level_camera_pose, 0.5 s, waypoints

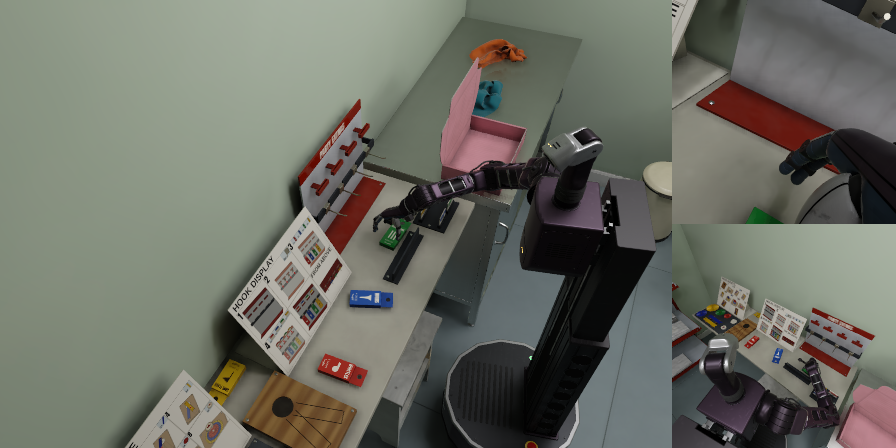R 79 1467 1243, -17 95 -27, -85 0 52, 72, tips 13 -3 104, 20 82 105, 5 82 105, -8 34 55, -18 33 50. Base. Camera 1527, -5 75 66, 100 6 0
R520867561483595473415500552072t500500500i500500500m500500500r500500500l500500500 B500500500

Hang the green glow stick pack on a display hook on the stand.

R528871570488597481415500552072i500499500
